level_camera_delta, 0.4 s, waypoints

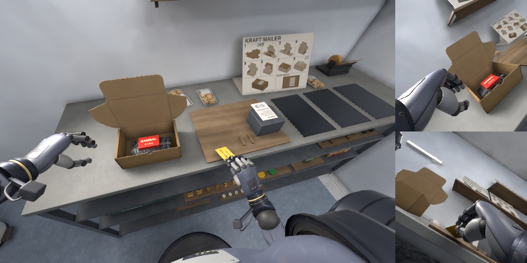R 120 534 294, -42 32 85, -14 -95 29, 0, tips 15 39 123, 21 52 124, 4 50 125, -12 47 121, -28 49 109. L -323 394 248, 20 89 40, -6 42 -91, 29, tips 15 -24 124, 21 -68 126, 4 -69 125, -12 -70 122, -28 -72 109. Base. Head -16 50. Camera 1396, 0 77 64, 100 0 0

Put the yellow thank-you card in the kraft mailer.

R479427528487481491500t501510496i500495498m501497499r501500500l500500500 L500500500500500500499t500500500i501500500r500499500l500499500 B500500500 E500500
